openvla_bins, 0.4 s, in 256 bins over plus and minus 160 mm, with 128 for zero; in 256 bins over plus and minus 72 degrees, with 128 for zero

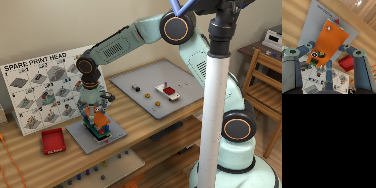R -200 90 1122, -6 82 58, -78 33 -54, 66, tips 0 -50 148, 29 20 148, -32 19 148. Base. Camera 826, 6 -82 -57

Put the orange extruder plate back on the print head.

128 131 129 128 128 128 92 128 128 128 128 128 128 128 128 128 128 128 128
